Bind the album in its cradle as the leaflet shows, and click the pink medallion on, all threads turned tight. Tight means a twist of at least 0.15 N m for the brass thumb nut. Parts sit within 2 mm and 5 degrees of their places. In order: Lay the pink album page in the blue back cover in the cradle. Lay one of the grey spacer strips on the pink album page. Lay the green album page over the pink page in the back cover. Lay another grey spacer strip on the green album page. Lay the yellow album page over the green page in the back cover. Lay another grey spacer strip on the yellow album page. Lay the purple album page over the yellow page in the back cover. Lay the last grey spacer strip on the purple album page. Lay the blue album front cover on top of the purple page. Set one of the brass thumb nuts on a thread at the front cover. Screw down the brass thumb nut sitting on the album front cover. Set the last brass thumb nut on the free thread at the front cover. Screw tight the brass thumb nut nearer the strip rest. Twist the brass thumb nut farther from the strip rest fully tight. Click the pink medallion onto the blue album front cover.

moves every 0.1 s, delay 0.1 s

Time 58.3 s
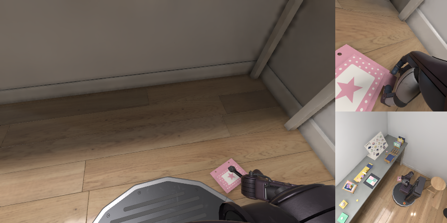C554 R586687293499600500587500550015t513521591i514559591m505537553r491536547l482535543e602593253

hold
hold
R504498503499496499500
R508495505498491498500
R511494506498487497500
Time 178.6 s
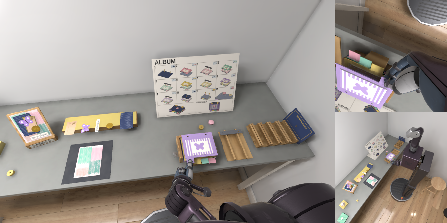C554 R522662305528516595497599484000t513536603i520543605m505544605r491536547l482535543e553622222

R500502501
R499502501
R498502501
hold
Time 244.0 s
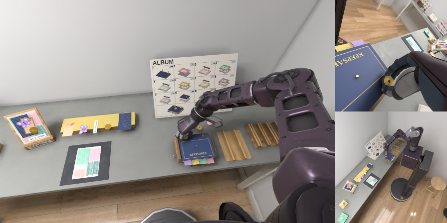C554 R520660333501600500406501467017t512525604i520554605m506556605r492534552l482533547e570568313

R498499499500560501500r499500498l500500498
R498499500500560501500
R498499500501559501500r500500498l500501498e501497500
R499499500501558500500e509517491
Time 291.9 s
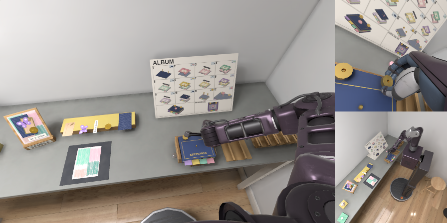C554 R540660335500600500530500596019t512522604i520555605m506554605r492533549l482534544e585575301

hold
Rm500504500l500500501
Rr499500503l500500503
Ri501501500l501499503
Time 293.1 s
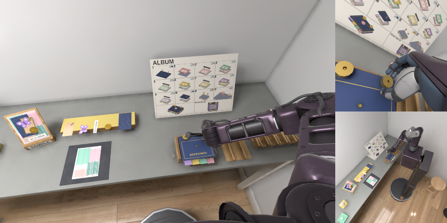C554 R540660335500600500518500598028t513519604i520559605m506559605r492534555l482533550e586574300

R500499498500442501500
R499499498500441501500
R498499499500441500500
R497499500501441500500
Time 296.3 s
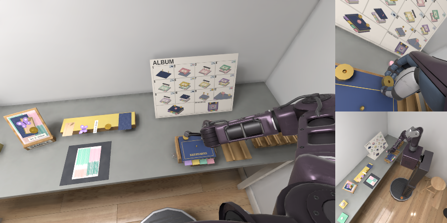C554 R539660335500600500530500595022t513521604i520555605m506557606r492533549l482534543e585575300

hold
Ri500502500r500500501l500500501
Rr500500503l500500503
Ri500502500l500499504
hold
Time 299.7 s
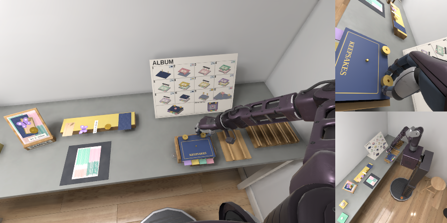C554 R539661335500600500413500549017t512524604i520554605m505553605r492533551l483533546e589564301

R499499499500559500500r500500498l500501498e507516489
R500499498499559499500
R500500498499559499500
R499500499500558499500t503512497r500501499l500501499
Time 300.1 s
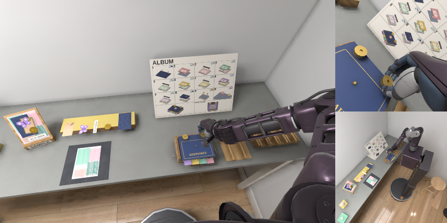C554 R539660335500600500488500599017t512523604i520554605m505553605r492533549l482534544e589570299

R499499499500546499500t502506498i500497499m500498499
R499499499500525500500t499500500i500499500m500499500r500500501l500500501
Rt500498500i500502500m500502500r500499501l500499501
Rt500496500i500504500m500504500
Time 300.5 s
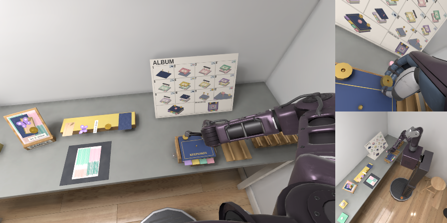C554 R540660335500600500530501595019t511522604i520554605m505553605r492534549l482534544e586575300

Ri500504500m500504500
Ri500503500m500505500
Ri500502500r500500502l500500501
Rt501500500r500501504l500501503
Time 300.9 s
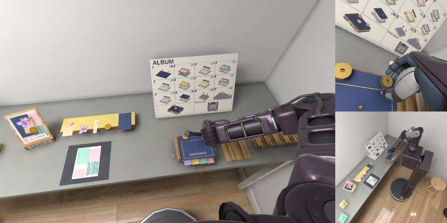C554 R540660335500600500530500595027t512519604i520558605m505558605r492533549l482533544e585575301

Rl500500503
R499499499m501500500r500500502l500500503
Rr499500503l501499503
hold
Rl500500501
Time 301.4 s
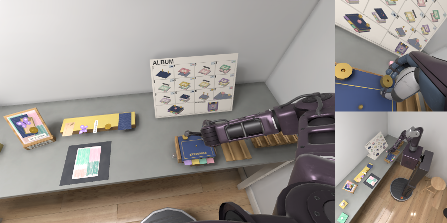C554 R540660335500600500530501595028t512519604i520559605m505559605r492533554l482533549e585575301

R499500500500488499500l500500501e505493499
R499500500501466499500
R499500499501449500500
R500500498500442500500
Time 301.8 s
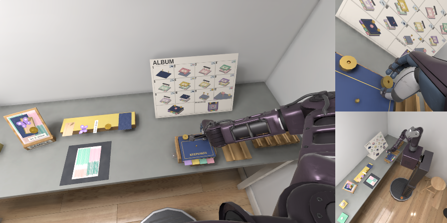C554 R539660335501600500500500600028t512519604i520559605m506559605r491533555l482533550e588573299

R500499498500441500500
R499499499500441500500
R498499500500441501500
R498499500500441501500
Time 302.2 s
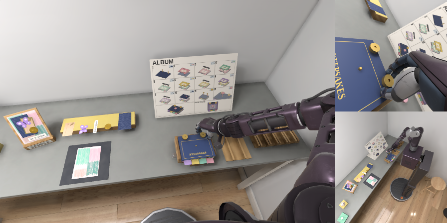C554 R539660335501600501425500567028t512519604i520559605m506559605r491533555l482533550e592566297

R499499500500441500500e479498520
R499499500500441499500e481510513
R501500498499442499500e479519511
R501500497499443499500
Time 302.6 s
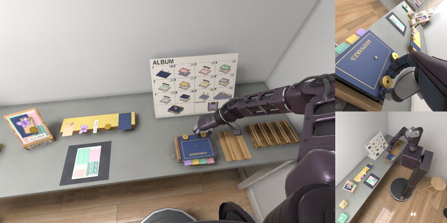C554 R539660335500600501401500488028t512519604i520559605m506559605r491533555l482533550e585564304

R500500498499442499500t500504500i500495500m500495500
R498499499499442499500
R498499499499454499500t500504500i500495500m500498500
R499499499500476500500t500503500i500497500m500502500
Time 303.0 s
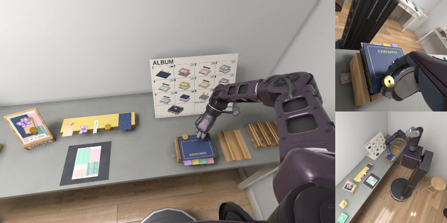C554 R540661335500600500441500419021t513522604i520555605m506556605r491533555l482533550e571570311

R499499498500506500500t500501500i500499500m500499500
R499500498500534500500t500504499i499497499m500496499r500501499l500500499
R499500498500552500500r500500498l500500498
R499500499500559500500t501505499r500500497
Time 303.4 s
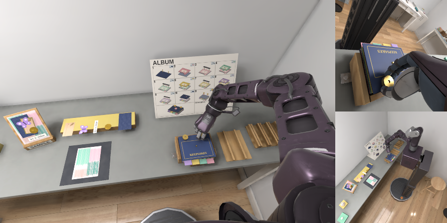C554 R540661335500600500427500432019t512523604i520554605m506556605r491534555l482533550e571571311

R499499499500560500500t501505499m499496499l501500498
R499499500501560500500t502507498i500497499r500500498l501501498
R499499500501559500500t502508498i500496499m499495498r500500498
R499499500501558501500t501508498r500500498l501500498
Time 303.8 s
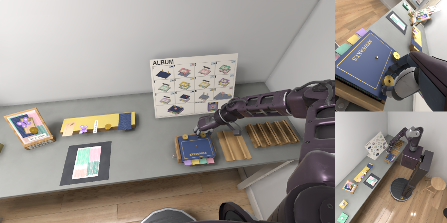C554 R539661335501600500400501510018t513524604i520554605m505556605r491534552l482533547e586567303

R499499500501558501500t501509498i499495499m500494498r500500498l500500498
R499499500501558501500r500500498e505501495
R499499500500559500500t501511497i499494498m500493498r500501498l500500498e507516489
R501499499500559499500i499496499m500495499r500501498l500501498
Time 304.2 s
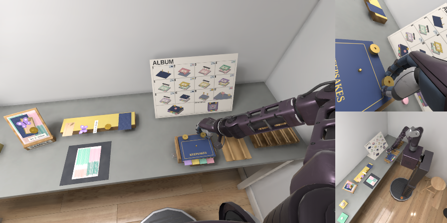C554 R539661335499600500441499580018t512523604i520553605m505554605r492533550l482534545e590563300

R501499499500558499500
R500499500500558499500i499495499m500493498r500501499
R500499500501546499500t501506499i500497499m500496499
R500499500501523499500t500499500i500499500m500500499r500500501l500499501e489507507
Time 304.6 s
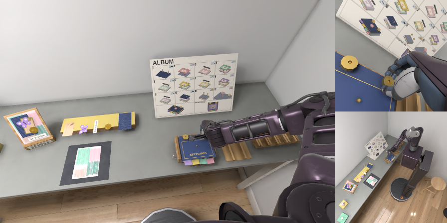C554 R539661335500600499519501598017t512524604i520553605m505555606r492535548l482534543e587573299

Rt500498500i500502500m500502500
Rt500496500i500504500m500504500
hold
hold
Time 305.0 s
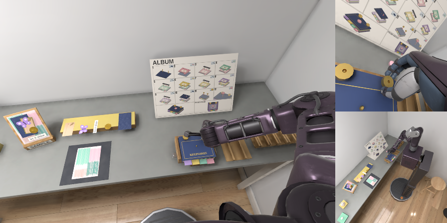C554 R539660335500600500530500595023t512521604i520556605m505558606r492534549l482533544e584575301

Ri500503500m500502500r500500502l500500501
Rr500498503l501500503
hold
Rm500500499r500499503l500500501
Rl500500501
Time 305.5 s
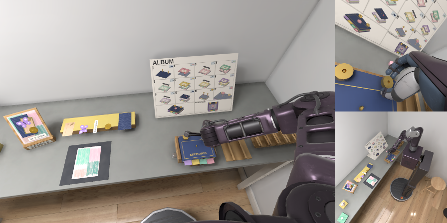C554 R540660335500600500530500595028t512519604i520559605m505560606r492533552l482533547e584575301

Rl500500501
Rr500500501
R499499499500488500500r500500501l500500501
R499500499500466500500l500500501
R500500499500449500500r500501501l500500501e522481487
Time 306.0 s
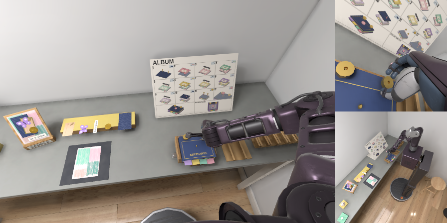C554 R539660335500600500509500600028t512519604i520559605m505560605r492533554l482533548e588573299

R500500498500443500500l500500501
R499499498500441500500r500501501
R498499499500441501500l500500501
R498499500500442501500
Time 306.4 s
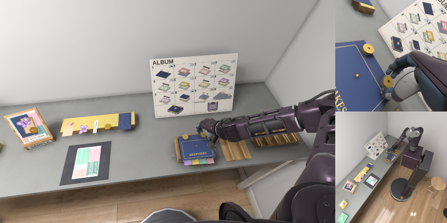C554 R539660335500600501433500574028t512519604i520559605m505560605r492534555l482533549e592565297

R499499500500442500500
R499499499500442500500e480499519
R499499499499441500500e481511513
R500500498499441499500e478519512
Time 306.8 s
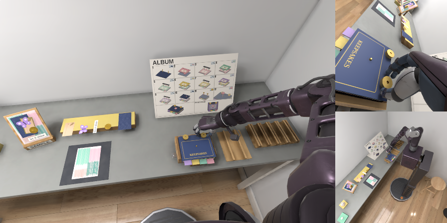C554 R539660335499600501400499509028t512519604i520559605m505560605r492534555l482533550e587563303

R501500498500442499500
R499500499500443499500t500505500i500495500m500496500
R498500499500443499500
R498499499499454499500i500495500m500496500
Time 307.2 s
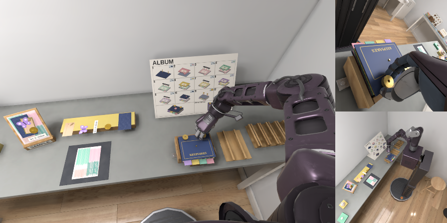C554 R539661335500600501426500432024t512521604i520557605m505558605r492534555l482533550e576569309

R498499499499477500500i500497500m500496500
R499500498500506500500t500502499i499498499m500499500
R500500498500534500500t501507498i499496498m500498499r500500498l501500499
R500500498500551500500t501512497i499494498m500497498l501500498
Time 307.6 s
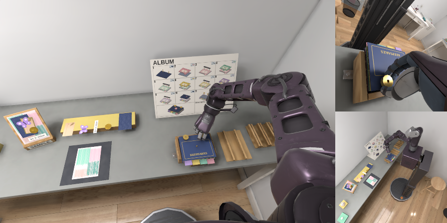C554 R540661335500600500434500425019t511523604i520554605m505555605r492534555l482533550e572571311

R499500499500558500500r500500497
R498499499500559500500t503510498i499494499l500500498
R498499499500560500500r500500498l500500498
R498499499500560501500r500500498
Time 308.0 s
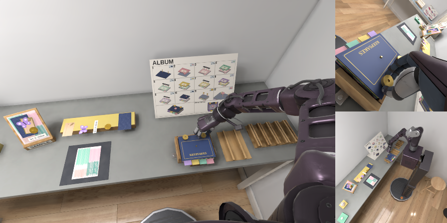C554 R539661335501600500401501488018t511524604i520554605m505554604r492534552l482533547e583568305

R498499499501559501500t504510497r500500498l500500498
R498499499501558501500
R498499500500559501500r500500498l500501498e504498497
R498499500500559500500e506515490
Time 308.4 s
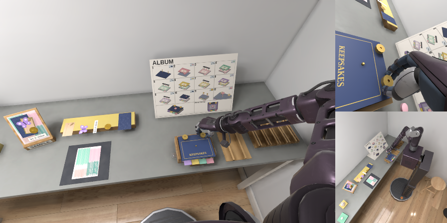C554 R539661335499600501425499566018t511524604i520554605m505554604r492534550l482533545e590563300

R500500498499559499500
R500499498499558499500t504512497m500498500r500501498l500501498
R499500499500558500500
R498499499500546500500t501505499i499497499m500499500r500500499l500500499e480517511
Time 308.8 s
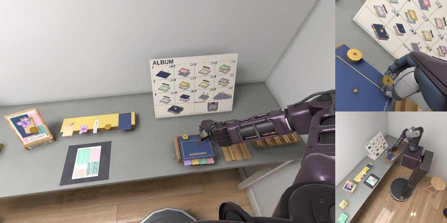C554 R540661335500600500500500600018t512524604i520554605m505554604r492534548l482535543e589570299

R498499499500523499500t499500500i500499500m500500499r500499501l500500501
R498499500t500497500i500502500m500502499
Rt500496500i500503500m500503500l500500501
Rm500503500
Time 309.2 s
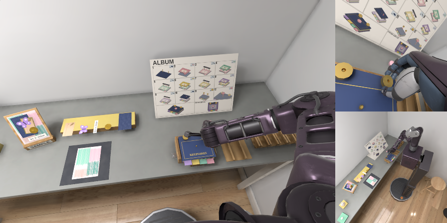C554 R540661335500600500530500595021t511522604i520556606m505555604r492534549l482535544e584575301

Ri500503500m500501500r500500501
Rm500501501r500500502l500500501
Rt501499500m500502501r500501504l501498503
Ri500501500r500500504l500499503
Rr500499503
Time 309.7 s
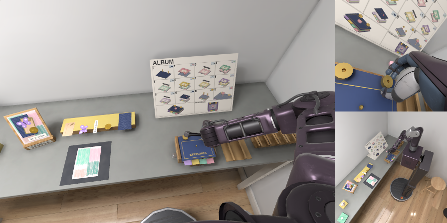C554 R540661335500600500530500595026t512520604i520559606m506558605r492534551l482534545e584575301

Rr500500502l500500501
Rr499500502l501499503
hold
R499499499500488500500l500500501
R499500500500466501500l500500501
